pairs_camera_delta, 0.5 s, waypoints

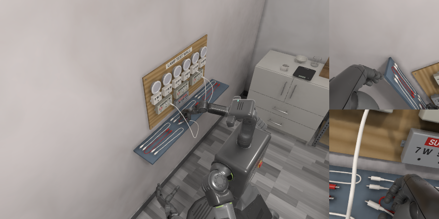R 144 88 1718, -30 85 44, -57 -53 63, 9, tips 17 30 106, 18 64 108, 7 44 74, -10 40 66, -21 39 59. L 19 425 1220, 32 -61 73, 89 -8 -46, 96, tips 15 12 123, 21 -106 124, 4 -106 125, -13 -107 122, -28 -104 102. Base. Camera 2149, -5 -73 -68

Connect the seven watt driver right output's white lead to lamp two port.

R: position x=-11 y=-3 z=+11 rotation rx=+0.4 ry=+0.1 rz=+0.5 grip=+1 thumb thumb_x=+0 thumb_y=+0 thumb_z=+0 index index_x=+0 index_y=+0 index_z=+0 middle middle_x=+0 middle_y=+0 middle_z=+0 ring ring_x=+0 ring_y=+0 ring_z=+0 little little_x=+0 little_y=+0 little_z=+0 | L: position x=+1 y=+0 z=-1 rotation rx=+0.1 ry=+0.0 rz=+0.0 | base forward=+0 left=+0 turn_left=+0.0
